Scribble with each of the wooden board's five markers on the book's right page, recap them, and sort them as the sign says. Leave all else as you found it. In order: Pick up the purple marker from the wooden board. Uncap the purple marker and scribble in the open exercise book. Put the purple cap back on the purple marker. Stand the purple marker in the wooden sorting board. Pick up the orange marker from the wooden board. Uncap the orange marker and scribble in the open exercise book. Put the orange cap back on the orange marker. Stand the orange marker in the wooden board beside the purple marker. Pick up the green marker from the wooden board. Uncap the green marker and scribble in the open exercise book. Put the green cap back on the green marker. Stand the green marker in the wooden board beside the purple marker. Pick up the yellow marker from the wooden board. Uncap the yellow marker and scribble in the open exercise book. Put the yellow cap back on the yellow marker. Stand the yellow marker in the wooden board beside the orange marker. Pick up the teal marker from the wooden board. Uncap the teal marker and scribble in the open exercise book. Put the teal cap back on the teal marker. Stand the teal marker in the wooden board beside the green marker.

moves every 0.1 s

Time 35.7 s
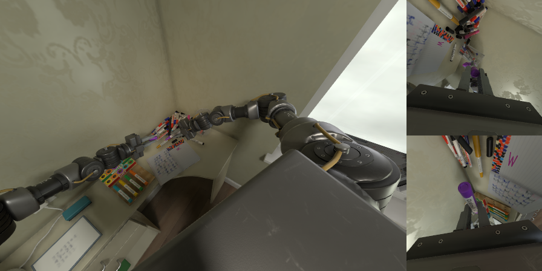C550 R456648377415552502545575452015e569584357 L435639364557535575500409542017e378585258

R497489499482508509500e505506497
R496489499482508509500
R492489496484507508500
R486488492487506507500
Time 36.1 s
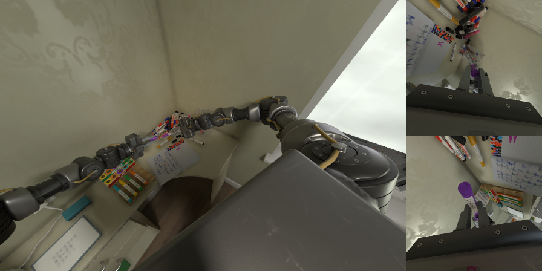C550 R454644376410543500531566432015e571587356 L435639364557535575500409542017e378585258

R480490487492503505500
R476491484
R475492484
R476493484
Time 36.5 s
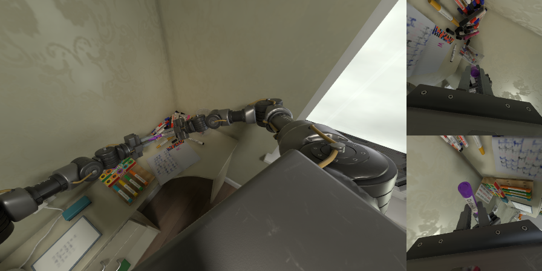C550 R446642372409541502527563428015e567589356 L433639363556535575500409542017e377585258

R475491481
R472490479
R472489478
R472489477
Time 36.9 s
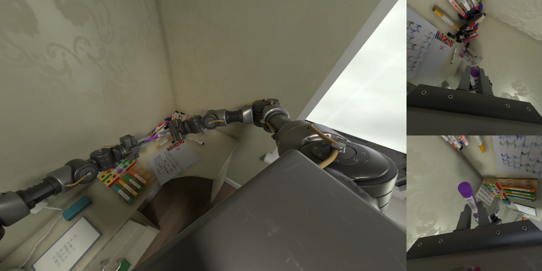C550 R443641370410544506526563427015e564589356 L430638362554535577499409542017e375584255

hold
R502500501500499501500 L502500500500500500500
hold
L502502503
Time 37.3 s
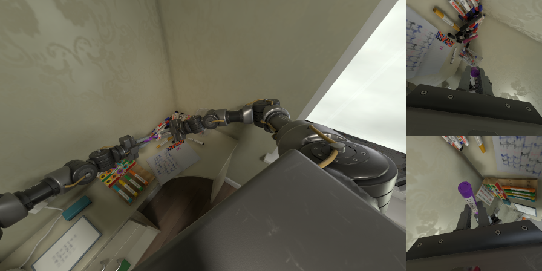C550 R443641370410543505526564427015e565590356 L430638362554535577499409542017e374584255

hold
hold
R502501501
R505501502
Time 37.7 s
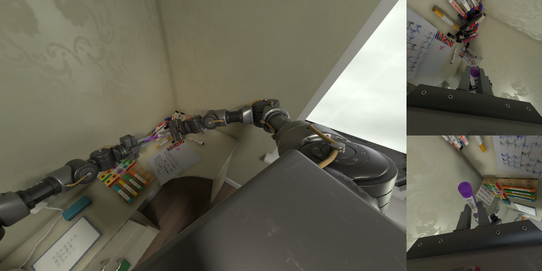C550 R443641371410543505526564428015e564590356 L430638362554535577499409542017e375584255

R508504506500498501500
R508506508499496502500
R506508507499494503500
R504507505499494503500
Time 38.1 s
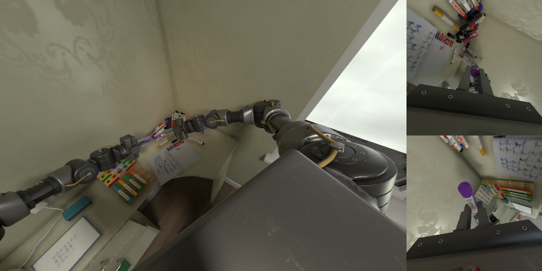C550 R446643373409541500529564428015e565590355 L430638362554535577499409542017e374584255

hold
hold
hold
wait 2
R498499498
